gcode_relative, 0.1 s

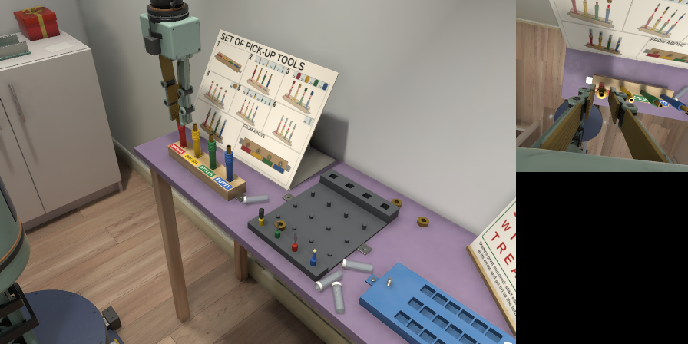R 559 -132 128, 0 0 -100, 6 -100 0, 32. Camera 74 -961 637, 54 59 -59, 74 -67 1

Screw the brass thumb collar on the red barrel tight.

G91 G1 X0.0 Y0.0 Z0.0 A0.0 B0.0 C0.0 S1.3
